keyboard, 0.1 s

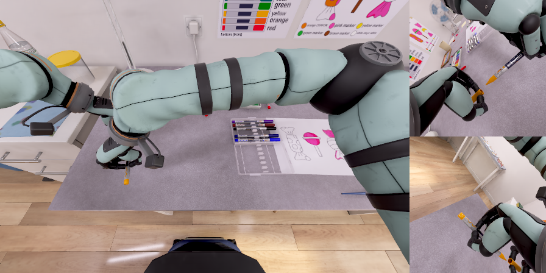R -181 313 120, 0 100 0, -98 0 -21, 0, tips 15 30 90, 15 47 91, 5 37 53. L -209 315 229, 0 100 0, -95 0 -31, 2, tips 14 -28 90, 15 -47 91, 5 -38 53. Base. Head 0 33. Camera 386, 0 84 55, 100 0 0

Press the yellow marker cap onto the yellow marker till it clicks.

L> x2
